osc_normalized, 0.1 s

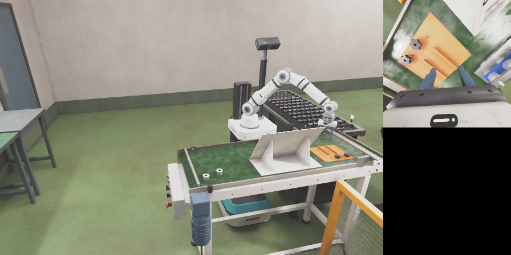R 547 344 113, 0 0 -100, -68 -74 0, 55. Base. Camera 1935 -857 932, -90 17 -41, 20 98 -3

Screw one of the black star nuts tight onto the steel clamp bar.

[0.133, 0.037, -0.036, 0.001, 0.000, 0.129, -0.01, 0.000, 0.000, 0.000]
